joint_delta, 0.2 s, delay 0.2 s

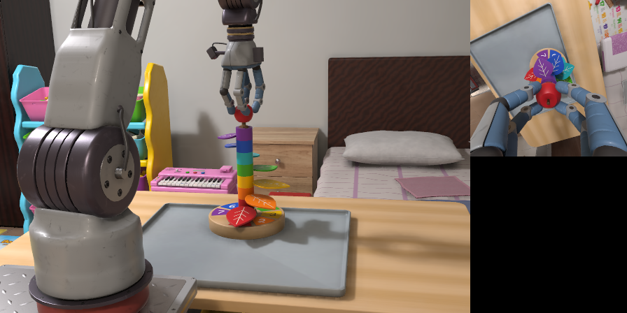R joints 12 24 92 -1 64 9, 831 -118 289, 0 -1 -100, 94 -35 0, 21, tips 19 -18 146, 18 19 146, -18 18 146, -18 -18 146. Torso joints 417. Base. Camera -424 -379 504, 94 21 -25, 21 -98 -3

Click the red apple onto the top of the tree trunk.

R500511515500475500485t499514495i501479491m501481492r501520492
